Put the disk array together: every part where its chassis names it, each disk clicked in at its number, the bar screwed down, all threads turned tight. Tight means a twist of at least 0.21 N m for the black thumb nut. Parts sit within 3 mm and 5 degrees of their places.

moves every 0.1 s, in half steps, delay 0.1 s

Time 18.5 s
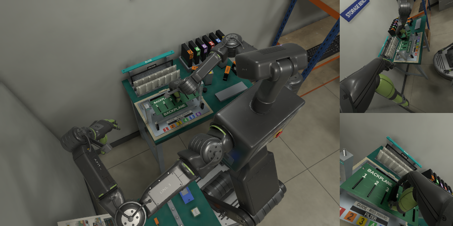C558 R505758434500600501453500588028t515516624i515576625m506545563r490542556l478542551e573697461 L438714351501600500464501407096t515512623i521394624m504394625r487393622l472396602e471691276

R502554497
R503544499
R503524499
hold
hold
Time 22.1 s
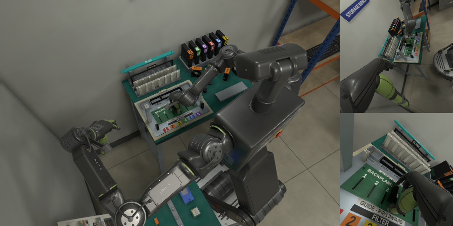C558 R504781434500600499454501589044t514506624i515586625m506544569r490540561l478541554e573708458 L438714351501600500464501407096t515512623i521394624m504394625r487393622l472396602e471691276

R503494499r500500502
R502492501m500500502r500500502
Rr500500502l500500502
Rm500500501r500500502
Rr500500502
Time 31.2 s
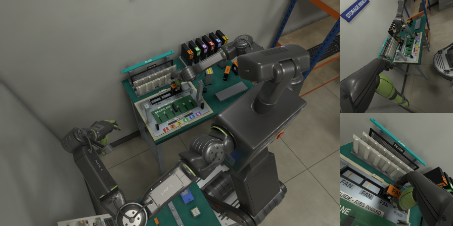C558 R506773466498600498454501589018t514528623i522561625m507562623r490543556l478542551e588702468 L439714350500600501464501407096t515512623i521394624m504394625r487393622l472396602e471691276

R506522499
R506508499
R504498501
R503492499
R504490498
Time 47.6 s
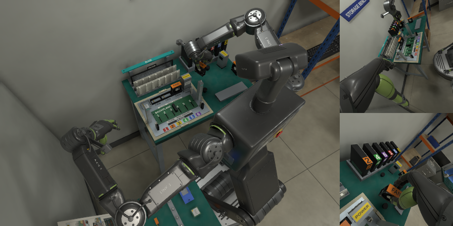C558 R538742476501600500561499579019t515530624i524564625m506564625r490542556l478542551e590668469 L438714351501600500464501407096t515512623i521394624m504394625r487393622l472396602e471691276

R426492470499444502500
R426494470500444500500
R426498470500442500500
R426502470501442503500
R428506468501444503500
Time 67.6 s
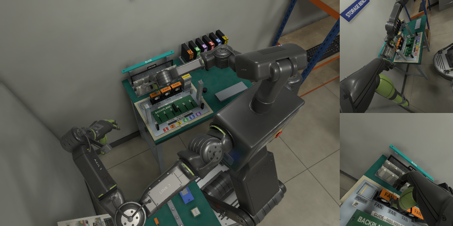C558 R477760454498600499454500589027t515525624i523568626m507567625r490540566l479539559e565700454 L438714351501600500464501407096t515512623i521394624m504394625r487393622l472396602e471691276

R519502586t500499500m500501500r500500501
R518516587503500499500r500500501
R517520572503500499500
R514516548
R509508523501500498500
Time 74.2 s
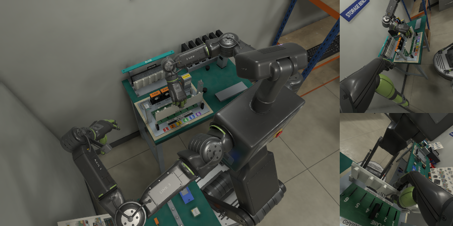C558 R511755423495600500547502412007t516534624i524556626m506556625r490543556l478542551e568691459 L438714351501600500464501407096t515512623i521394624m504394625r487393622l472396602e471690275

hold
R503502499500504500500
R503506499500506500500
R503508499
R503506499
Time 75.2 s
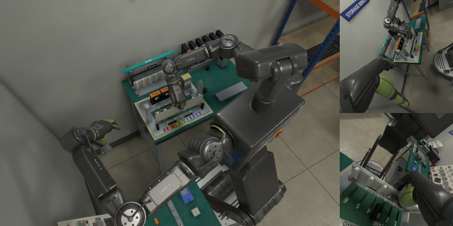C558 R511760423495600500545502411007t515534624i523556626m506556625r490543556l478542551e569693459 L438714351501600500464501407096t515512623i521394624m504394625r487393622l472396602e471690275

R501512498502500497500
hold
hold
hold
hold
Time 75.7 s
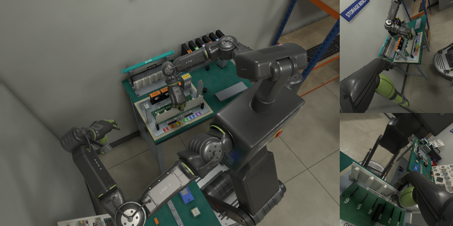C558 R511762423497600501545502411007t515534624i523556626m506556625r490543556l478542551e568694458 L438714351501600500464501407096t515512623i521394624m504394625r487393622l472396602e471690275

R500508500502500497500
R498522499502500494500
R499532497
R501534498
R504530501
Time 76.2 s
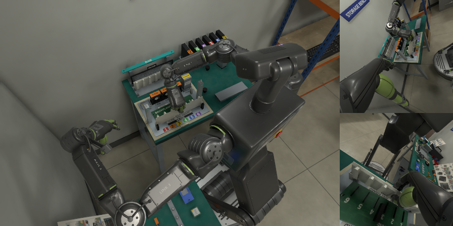C558 R510768423500600502545502411007t515534624i523556626m506556625r490543556l478542551e565698455 L438714351501600500464501407096t515512623i521394624m504394625r487393622l472396602e471690275

R504522501
R504510501
hold
hold
R503498499
hold
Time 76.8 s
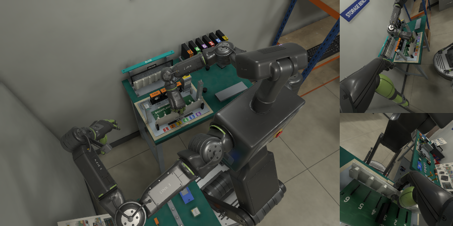C558 R511771423500600502545502411007t515534624i523556626m506556625r490543556l478542551e565700454 L438714351501600500464501407096t515512623i521394624m504394625r487393622l472396602e471690275

hold
Rt501509497i499495498m500496498
Rt501500500i500499500m500499500
Rt500498500i500502500m500502500
Rt500496500i500504500m500504500
R503500499t500492500i500512500m500511500r500499502l500499501
Ri500510500r500497503l501498505
Rt500497500m500506500r500498506l500499504
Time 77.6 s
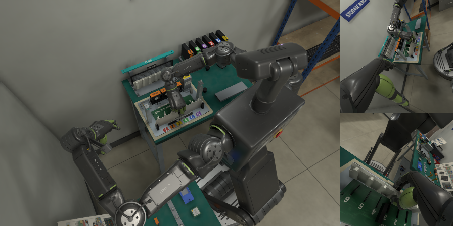C558 R511772423500600502545502411025t515526624i523566626m506566626r490541558l478540552e565700454 L438714351501600500464501407096t515512623i521394624m504394625r487393622l472396602e471690275

Rr500499504l501498504
Ri501500500l500499504
Rr500500502l501499504
R503484499r500500502
R503462499r500500502
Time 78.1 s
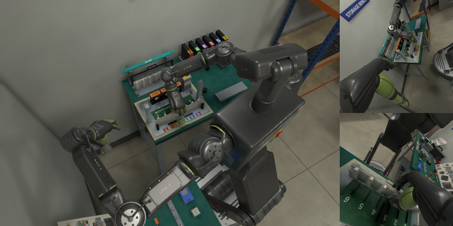C558 R511771423500600502545502411027t515526624i524568626m506567625r490540563l479539559e565699455 L438714351501600500464501407096t515512623i521394624m504394625r487393622l472396602e471690275

R507436504500498500500t500489500i500511500m500512500r500500502
R511416512500496500500t500487500i500513500m500513500r500500502
R523406527500486500500r500500502
R540408551500474500500
R556420571498464499500
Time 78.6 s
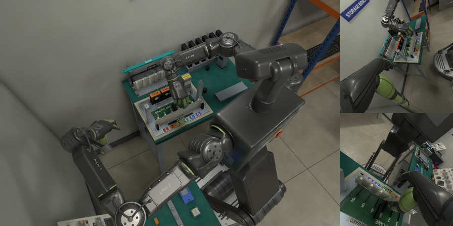C558 R514752427499600502552502414051t515514624i524580626m506580626r490540566l479539559e568690458 L438714351501600500464501407096t515512623i521394624m504394625r487393622l472396602e471690275

R566436588498456499500
R574454598500450500500e539462524
R577468603500448500500e544446520
R579480602501448498500e538430511
R579488604501446498500e542436509
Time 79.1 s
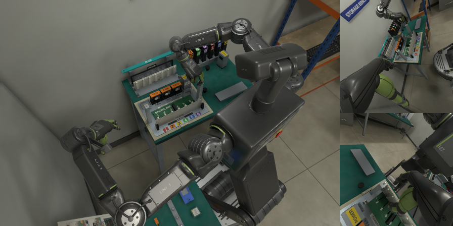C558 R534738454499600501585502448052t515513624i524580626m506580626r490540566l479539559e582674466 L438714351501600500464501407096t515512623i521394624m504394625r487393622l472396602e471691276

R581496605498446499500e545448509
R580504607498446499500e550470512
R580508607501446498500e555486515
R582514607501446498500e561496517
R580518607500446500500
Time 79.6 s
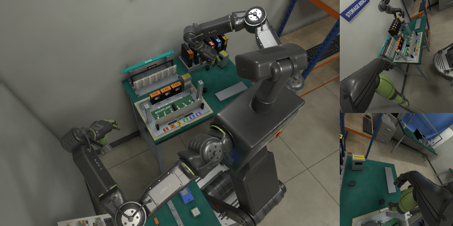C558 R554739482499600500600501494052t515513624i524580626m506580626r490540566l479539559e598666470 L438714351501600500464501407096t515512623i521394624m504394625r487393622l472396602e471691276

R578522606500446500500
R577528603503446499500
R577534603503448499500
R574542598500450500500
R569548590500452500500e567542509
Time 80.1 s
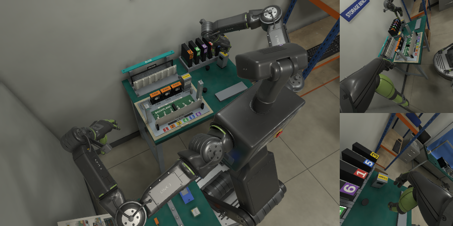C558 R574747509499600499591501541052t515513624i524580626m506580626r490540566l479539559e616669473 L438714351501600500464501407096t515512623i521394624m504394625r487393622l472396602e471691276

R557550573503462499500e556548506
R538548547503476499500e537544503
R519536525502486501500e515532503
R508516510e509518501
R502504501
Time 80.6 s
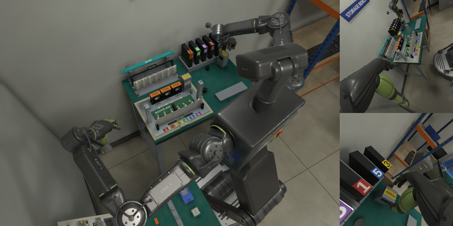C558 R583757521500600499581501559052t515513624i524581626m506580626r490540566l479539559e624678474 L438714351501600500464501407096t515512623i521394624m504394625r487393622l472396602e471691276

hold
hold
R503498499
R503500499
R503514499503500499500
R503530499t500506500i500494500m500495500
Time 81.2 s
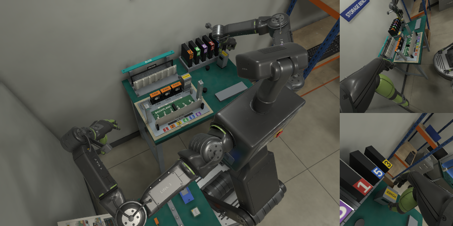C558 R583757521500600500581500559052t515513624i524581626m506580626r490540566l479539559e625679474 L438714351501600500464501407096t515512623i521394624m504394625r487393622l472396602e471691276

R503538499
R501536498t500506500i500494500m500495500
R501520498t500504500i500493500m500495500
Rt500504500i500493500m501495500
R503498499t500504500i500498500m501495500
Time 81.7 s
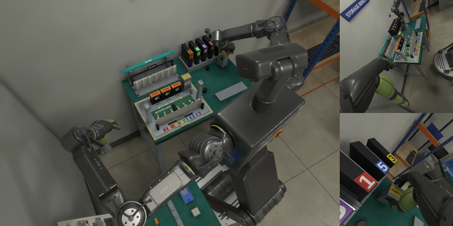C558 R583765521500600501581499559038t515520624i524572626m506573626r490540566l479539559e623682475 L438714351501600500464501407096t515512623i521394624m504394625r487393622l472396602e471691276

Rt500501500i499497499m500499500
Rt501512498i499491498m499495498r500500499l500501499
R501500498t502524494i498485496m499489496r500500497l500500498
Rt503532490i498482495m500485495l501500497
Rm500486495r500500497l501500497
Rt503532490i498481495m500485495r500500497
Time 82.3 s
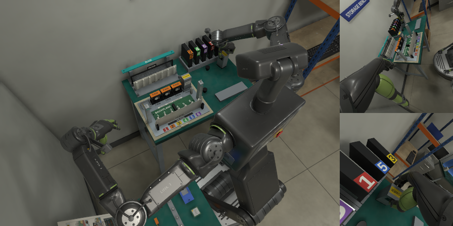C558 R583765521500600501581500559034t515521624i524570626m507571625r490540563l479539556e623682475 L438714351501600500464501407096t515512623i521394624m504394625r487393622l472396602e471691276

Rm499485495r500500497l500500498
Rr500500497l500500498
R501500498
Ri497482495r500501497l500501498
hold
hold
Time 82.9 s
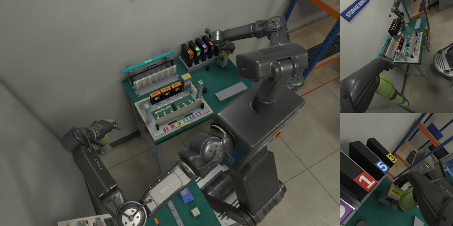C558 R583765520500600501581500559034t514521624i524570626m506571625r490541558l479540553e623682475 L438714351501600500464501407096t515512623i521394624m504394625r487393622l472396602e471691276

R498476496500504500500t505532490r500501499l500501499
R491450492500510500500
R471426478500524500500
R451416458500540500500r499501499l500501499
R436422445500550500500
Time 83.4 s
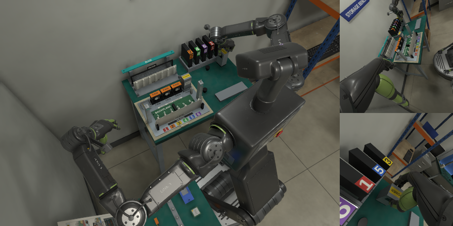C558 R580757518500600500586500552034t515521625i523570626m506570625r490542557l478541552e621679475 L438714351501600500464500407096t515512623i521394624m504394625r487393622l472396602e471691276

R431436441500556500500
R429448440498558499500e413480489
R431456438498558499500e412476484
R431460438500558500500e414472478
R432464440500558500500e421486478
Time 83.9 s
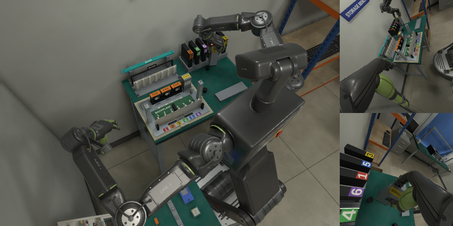C558 R559741501500600500600500499034t515521625i523570626m506570625r490542556l478542551e597672472 L438714351501600500464500407096t515512623i521394624m504394625r487393622l472396602e471691276

R431468441499558502500e430502479
R432474440499556502500e435506478
R432476440500556500500e436502473
R431476441500558500500e440502471
R431480441499558502500
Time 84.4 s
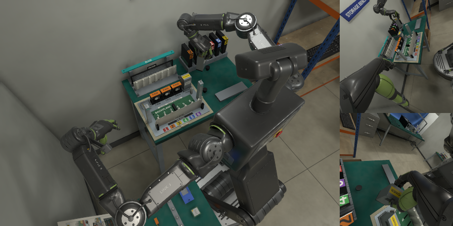C558 R540733486500600500585500448034t515521625i523570626m506570625r490542556l478542551e580672465 L438714351501600500464501407096t515512623i521394624m504394625r487393622l472396602e471691275

R434486441499558502500
R434490441501558503500
R434494441502558501500
R434498441502558501500
R434506441502556501500
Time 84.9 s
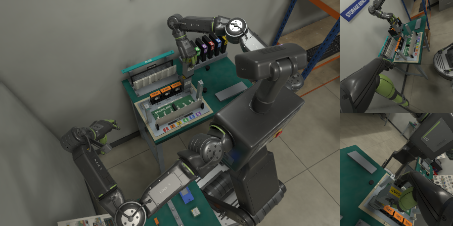C558 R522731472499600501551501414034t515521625i523570626m506570625r490542556l478542551e573674461 L438714351501600500464501407096t515512623i521394624m504394625r487393622l472396602e471691275

R439518444499552502500t503532489m500486495r500501499
R444530450499548502500
R463538465502534501500
R482538480502518501500
R496526492501508503500
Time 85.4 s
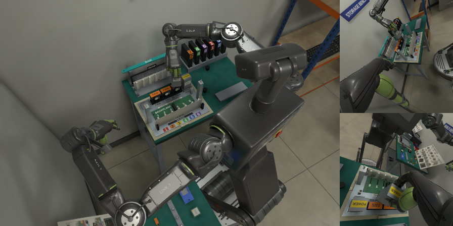C558 R506739458500600501508501400034t515521624i524570626m507570625r490543556l478542551e569679459 L438714351501600500464501407096t515512623i521394624m504394625r487393622l472396602e471691275

hold
hold
hold
hold
hold
R504496501
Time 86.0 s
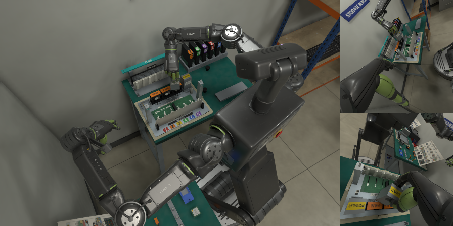C558 R505741457499600501506502400034t515521624i524570626m507570625r490543556l478542551e570680460 L438714351501600500464501407096t515512623i521394624m504394625r487393622l472396602e471691275

hold
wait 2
B502499504
B506498516
R504496501 B513496533
B519493548
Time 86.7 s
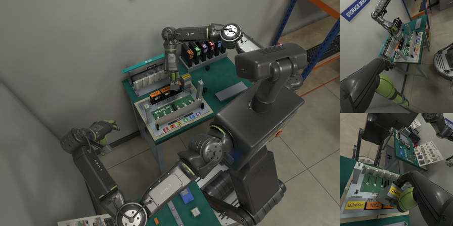C558 R503741457499600502507502400034t515521624i524570626m507570625r490543556l478542551e568680461 L438714349501600500465501406096t515512623i521394624m504394625r487393622l472396602e472691275

B524492560
B527491567
B528491569
B526492565
B522493557
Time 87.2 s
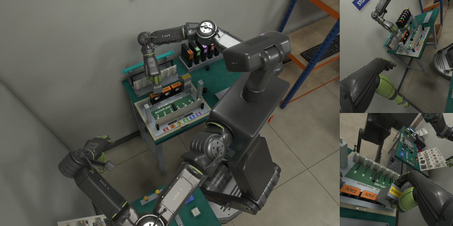C558 R474742449498600501531501405034t515521624i524570626m507570625r490543556l478542551e533680468 L437714329501600500489500401096t515512623i521394624m504394625r487393622l472396602e490691263

B517494545
B511496529
B505498512
hold
hold
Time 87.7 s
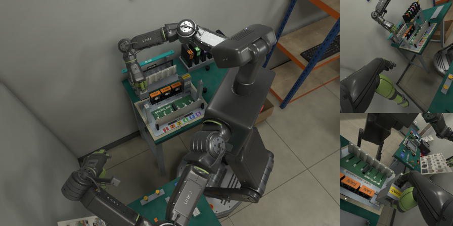C558 R461741442498600501542502409034t515521624i524570626m507570625r490543556l478542551e521679469 L438714318500600501501501400096t515512623i521394624m504394625r487393622l472396602e497691260

Rt502532490i499483495
hold
hold
hold
hold
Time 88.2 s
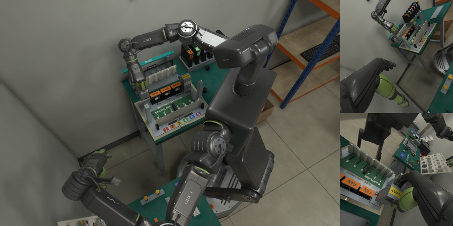C558 R461741443498600501542502409034t514521624i525570626m507571625r490543556l478542551e521680469 L438714318501600501501501400096t515512623i521394624m504394625r487393622l472396602e497691261

hold
R504486501t505532489m498485494
R504482501
R506502499
R506530499
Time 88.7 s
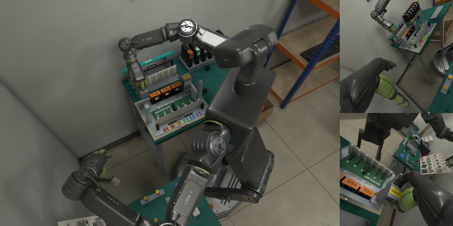C558 R462740443498600501542502409034t514521624i525570626m506570625r490543556l478542551e521679469 L438714318500600501501501400096t515512623i521394624m504394625r487393622l472396602e497691261

R506556499
R506568499502498501500
R506560499
R504542498
R503520499
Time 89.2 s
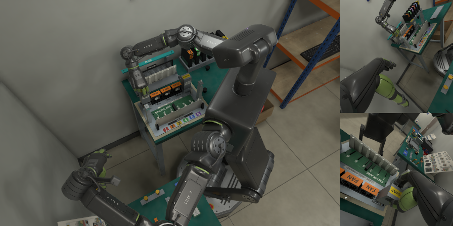C558 R462755442498600502543502410034t514521624i525570626m505570625r490543556l478542551e520688468 L438714318501600501501501400096t515512623i521394624m504394625r487393622l472396602e497691261

hold
hold
hold
hold
R502496501499498497500
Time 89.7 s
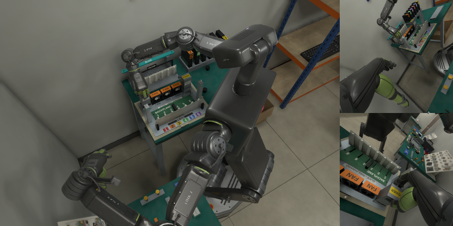C558 R462757442498600502543502410034t514521624i525570626m505570625r490543556l478542551e520688467 L438714318500600501501501400096t515512623i521394624m504394625r487393622l472396602e497691261

R500500500
R501506498498498499500
R503512499
R503514499
R503514502
